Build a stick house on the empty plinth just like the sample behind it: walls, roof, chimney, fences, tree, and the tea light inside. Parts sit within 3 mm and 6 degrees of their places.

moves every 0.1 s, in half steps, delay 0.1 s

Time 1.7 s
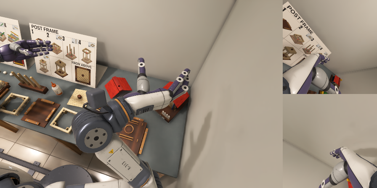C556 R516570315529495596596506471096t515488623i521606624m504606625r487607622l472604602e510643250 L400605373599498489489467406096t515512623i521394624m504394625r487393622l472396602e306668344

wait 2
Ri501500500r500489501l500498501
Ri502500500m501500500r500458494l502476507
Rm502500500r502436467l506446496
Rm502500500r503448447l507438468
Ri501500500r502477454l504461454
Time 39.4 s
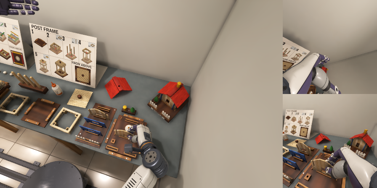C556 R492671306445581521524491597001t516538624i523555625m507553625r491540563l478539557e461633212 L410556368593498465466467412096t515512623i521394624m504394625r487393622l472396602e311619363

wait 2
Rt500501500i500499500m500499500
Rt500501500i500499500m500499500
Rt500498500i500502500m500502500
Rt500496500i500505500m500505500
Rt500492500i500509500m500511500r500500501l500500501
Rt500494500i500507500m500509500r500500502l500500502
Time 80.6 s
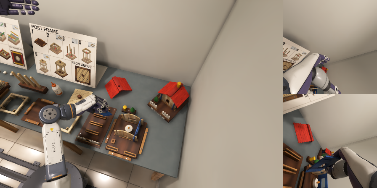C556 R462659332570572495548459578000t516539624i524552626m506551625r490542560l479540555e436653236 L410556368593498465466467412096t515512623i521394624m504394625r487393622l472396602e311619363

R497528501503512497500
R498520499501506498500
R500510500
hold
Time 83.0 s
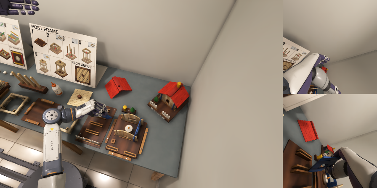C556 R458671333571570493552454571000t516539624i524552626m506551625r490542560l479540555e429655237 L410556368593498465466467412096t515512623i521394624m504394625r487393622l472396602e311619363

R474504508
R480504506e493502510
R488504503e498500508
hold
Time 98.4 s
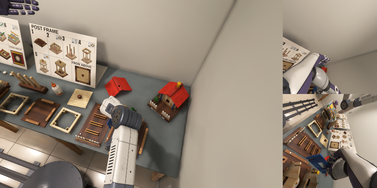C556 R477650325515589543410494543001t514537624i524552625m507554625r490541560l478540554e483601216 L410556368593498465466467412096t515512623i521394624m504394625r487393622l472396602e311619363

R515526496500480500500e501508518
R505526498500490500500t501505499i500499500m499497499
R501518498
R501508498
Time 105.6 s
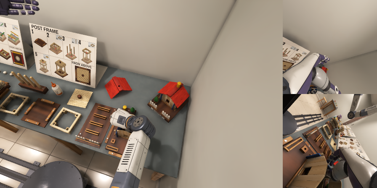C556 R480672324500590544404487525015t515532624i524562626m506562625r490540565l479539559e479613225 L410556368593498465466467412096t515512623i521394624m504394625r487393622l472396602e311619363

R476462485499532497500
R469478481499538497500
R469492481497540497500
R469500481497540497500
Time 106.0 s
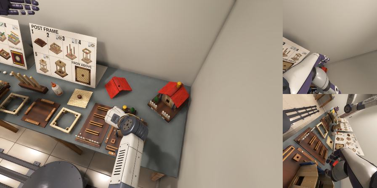C556 R476665321510590542410490543017t515531624i524563626m506563625r490540566l479539559e481605216 L410556368593498464466467412096t515512623i521394624m504394625r487393622l472396602e311619363

R469504481499540497500
R469504481500540496500
R469506481499540497500
R468504483499540497500
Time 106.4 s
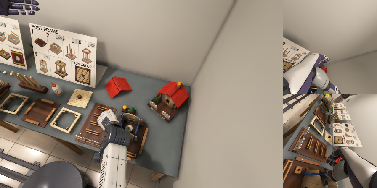C556 R470665317525590535427493568018t515531624i524563626m506563625r490540566l479539559e481598207 L410556368593498464466467412096t515512623i521394624m504394625r487393622l472396602e311619363

R468506483499540497500
R470504484497540497500
R470504484497540497500
R472504485498540495500
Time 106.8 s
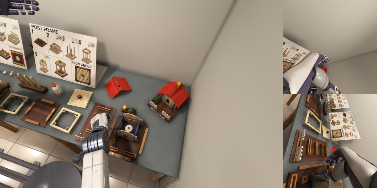C556 R465666313533590528444495583018t515531624i524563626m506563625r490540566l479539559e480600204 L410556368593498464466467412096t515512623i521394624m504394625r487393622l472396602e311619363

R472504485500542496500
R474504486500542496500
R472504485499542497500
R472506485497540497500
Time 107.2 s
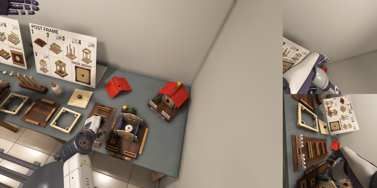C556 R460667310542589517468497595018t515531624i524563626m506563625r490540566l479539559e476608203 L410556368593498464466467412096t515512623i521394624m504394625r487393622l472396602e311619363

R473506483498540495500e474558519
R473506483498540495500e469562523
R472506485498540495500
R472510485497540497500
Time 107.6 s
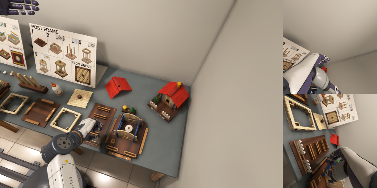C556 R455668306547588504494498600018t515531624i524563626m506563625r490540566l479539559e471619206 L410556368593499465466467412096t515512623i521394624m504394625r487393622l472396602e311619363

R472516485497538497500
R474526484495538496500
R479532488497530497500
R485534493499518497500
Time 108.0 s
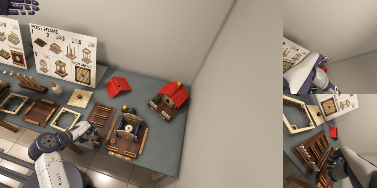C556 R450671303548587490520500598018t515531624i524563626m506563625r490540566l479539559e462632211 L410556368593498465466467412096t515512623i521394624m504394625r487393622l472396602e311619363

R493530497498508499500
R497520497498504499500
R500508500
hold
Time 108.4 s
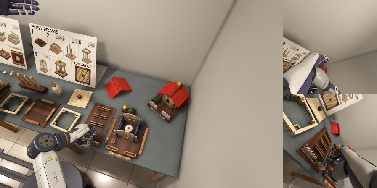C556 R448676301548587485529500596018t515531624i524563626m506563625r490540566l479539559e457637212 L410556368593498465466467412096t515512623i521394624m504394625r487393622l472396602e311619363

hold
hold
R500516500
R500530500t500505500i500494500m500495500
R500538500
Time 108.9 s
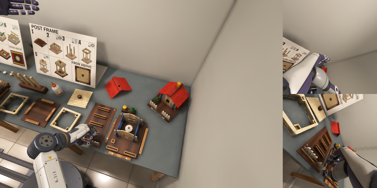C556 R448677301548587485529500596018t515531624i524563626m506563625r490540566l479539559e457637212 L410556368593498465466467412096t515512623i521394624m504394625r487393622l472396602e311619363

R500532500t500505500i500493500m500495500
R498522499t500505500i500493500m500494500
Rt500505500i500493500m500495500
Rt500505500m500494500
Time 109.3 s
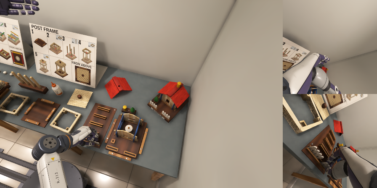C556 R448684301548587485529501596005t515536624i524556626m506557626r490540566l479539559e456638211 L410556368593498465466467412096t515512623i521394624m504394625r487393622l472396602e311619363

Rt500501499m500499499
Rt501504498i499495498m500498498r500500498l500500499
Rt501505498r500500497l500500498
Ri499496498m500499499l501500497
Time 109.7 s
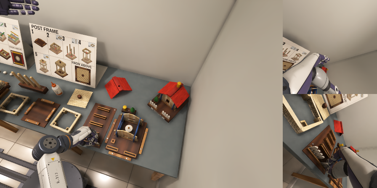C556 R448684301548587485529500596002t515537625i525553627m506554625r490540566l479539559e456638211 L410556368593498465466467412096t515512623i521394624m504394625r487393622l472396602e311619363

Rr500501498
hold
Rt500504499m500499500r500501498l500501499
hold
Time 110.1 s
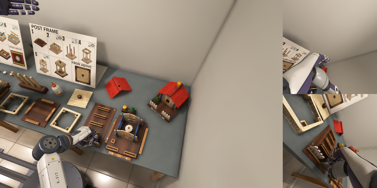C556 R448684301548587485529500596001t515538624i525553626m506554625r490541563l479539557e456638211 L410556368593498465466467412096t515512623i521394624m504394625r487393622l472396602e311619363

R500488500
R501470498e514490504
R512452497
R528444491
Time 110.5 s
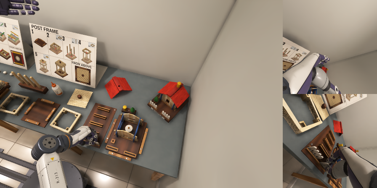C556 R448681301548587485529500596001t515538624i525553626m506554625r490541561l479540556e456638211 L410556368593498465466467412096t515512623i521394624m504394625r487393622l472396602e311619363

R557450482
R584466475
R603484468
R608492466
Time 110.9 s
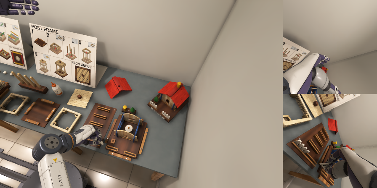C556 R457672298548587485529500596001t515538624i525552626m506554625r490541561l479540556e464629207 L409556369593498465466467412096t515512623i521394624m504394625r487393622l472396602e311619363

R609492465502500501500
R609492465
R601500468e530408468
R588514472e520434481
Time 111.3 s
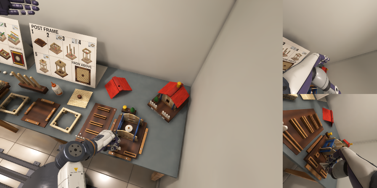C556 R481671291547587486529500596001t515538624i525552626m506554625r490541561l479540556e474607196 L410556368593498465466467412096t515512623i521394624m504394625r487393622l472396602e311619363

R559528481e509468491
R534534489501500498500t502504499l500500499
R512528497
R503518499
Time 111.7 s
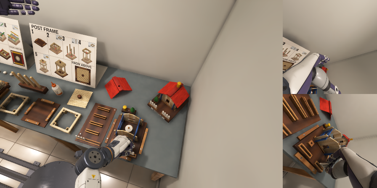C556 R492676288548587486529500596001t515538624i525552626m506554625r490541561l479540555e474603195 L410556368593499465466467412096t515512623i521394624m504394625r487393622l472396602e311619363

hold
hold
hold
hold
R500502500504504502500
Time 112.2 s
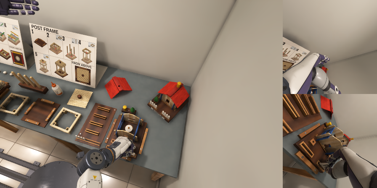C556 R492677288548587486529499596001t515537624i525552626m506554625r490541561l479540555e474604195 L410556368593498465466467412096t515512623i521394624m504394625r487393622l472396602e311619363

R500502500506508505500
R500502500508510506500
R500502500506508505500
R500504500505506504500
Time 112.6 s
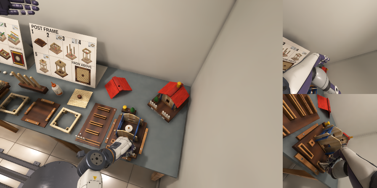C556 R491678288545588487534497594001t515537624i525552626m506554625r490541561l479540555e474604195 L410556368593498465466467412096t515512623i521394624m504394625r487393622l472396602e311619363

R503506499503502503500
R505506498
R508504497
R503506499499500493500
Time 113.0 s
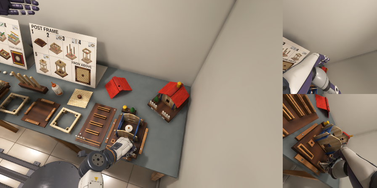C556 R492679288543589488535496593001t515537624i525552626m506554625r490541561l479540555e473605194 L410556368593498465466467412096t515512623i521394624m504394625r487393622l472396602e311619363

R496510500497500488500
R492512503495500487500
R494510504496500489500
R497508501
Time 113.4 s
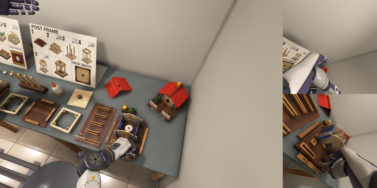C556 R492680288550586486535495594001t515537624i525552626m506554625r490541561l479540555e472609195 L410556368593498465466467412096t515512623i521394624m504394625r487393622l472396602e311619363

hold
hold
hold
R500500500t501502500i499499500
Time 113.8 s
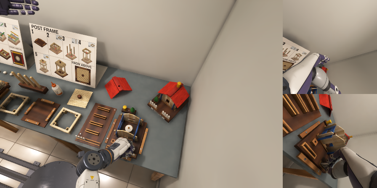C556 R491681288550585486535495594001t515537624i525552626m506554625r490541561l479540555e471610195 L410556368593498465466467412096t515512623i521394624m504394625r487393622l472396602e311619363

Rt501500500i500499500m500499500
Rt500498500i500502500m500502500
Rt500496500i500504500m500505500
Rt500494500i501508499m500508500r500500501l500500501
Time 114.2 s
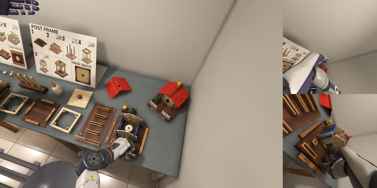C556 R491681288550585486535495594003t515536625i525553626m506555625r490541561l479540555e471610195 L410556368593498465466467412096t515512623i521394624m504394625r487393622l472396602e311619363

Rt500496500i500508500m500506500r500500502l500500502
Rt500499500m500503500l500499504
Ri499502500r500500502l501499503
R500488500r500500502l500500502
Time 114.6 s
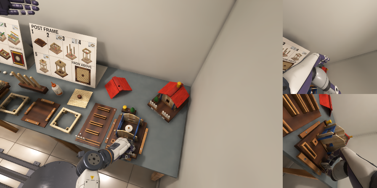C556 R491681288550585486535495594015t515532625i524562626m506562625r490541563l479539558e471610195 L410556368593498465466467412096t515512623i521394624m504394625r487393622l472396602e311619363

R498468499l500500501
R481450507t500498500i500502500m500501500r500500502l500500501
R450444517499498502500
R419454527r500499501
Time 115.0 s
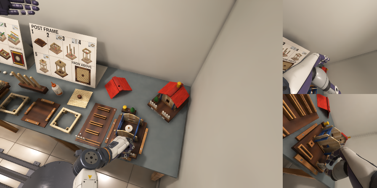C556 R489675288550585486535495594016t515532625i524562625m506562625r490541565l478539559e473607195 L410556368593498465466467412096t515512623i521394624m504394625r487393622l472396602e311619363

R399474532499498502500
R388492536497498501500
R386498537497496501500
R386498537497496503500e457590559
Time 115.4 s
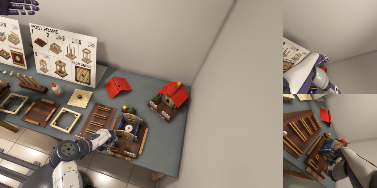C556 R467670295550586486533497594018t515530625i524563625m506563625r490540566l479539560e467622202 L410556368593498465466467412096t515512623i521394624m504394625r487393622l472396602e311619363

R384498536e452586566
R384498536497498501500e445586571
R384498536497496501500e437582574
R392504534e437570570
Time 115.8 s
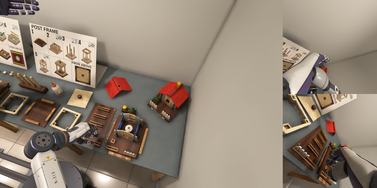C556 R448669301549586486532498595018t515530625i524563625m506563625r490540566l479539560e460635212 L410556368593498465466467412096t515512623i521394624m504394625r487393622l472396602e311619363

R407518530499498502500
R433530522499498502500
R461536513
R485532504
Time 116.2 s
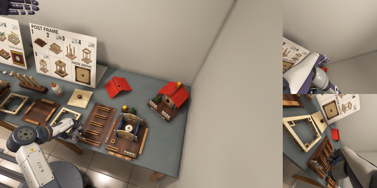C556 R431673307548586486530499595018t515530625i524563625m506563625r490540566l479539560e448646223 L409556369593498465466467412096t515512623i521394624m504394625r487393622l472396602e311619363

R496522500499500502500
R500510500
hold
hold
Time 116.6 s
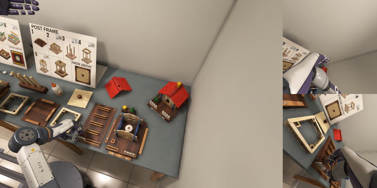C556 R430677307548587485530500595018t515530625i524563625m506563625r490540566l479539560e446647223 L410556368593498465466467412096t515512623i521394624m504394625r487393622l472396602e311619363

hold
R500514500
R498530499500498500500t500507500i500495500m500495500
R499536497
R501532498i500494500m500495500
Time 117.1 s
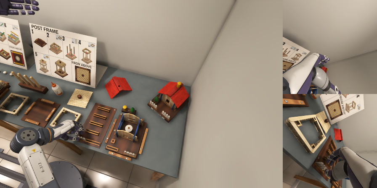C556 R430679307548587486530500596016t515531625i524562626m506562625r490540566l479539560e446647222 L410556368593498465466467412096t515512623i521394624m504394625r487393622l472396602e311619363

R500520500t500506500i499494500m500494500
Rt500506500i499494500m500495500
Rt500506500i500494500m500494500
R500500500t501505498i500498499m500499499
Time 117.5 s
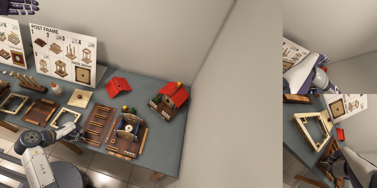C556 R430683307548587486529500596001t515539625i524555626m507555626r490540566l479539560e446647221 L410556368593498465466467412096t515512623i521394624m504394625r487393622l472396602e311619363

Rt501506497m500499498r500501498l500501498
Rr500500497l501500497
Rm499498499
Rr500500497l500500498
